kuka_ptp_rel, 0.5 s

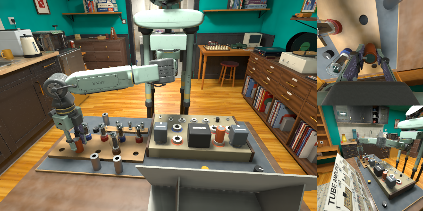R joints -1 104 96 77 75 88 30, 703 -366 68, 0 0 -100, 96 -26 0, 31. Torso joints 619. Base. Camera 1203 -13 514, -88 -4 -48, -4 100 -2

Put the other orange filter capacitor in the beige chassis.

PTP_REL {A1 -5.62, A2 6.34, A3 -5.61, A4 2.16, A5 -5.01, A6 5.76, A7 0.39}
GRIP(0.0)
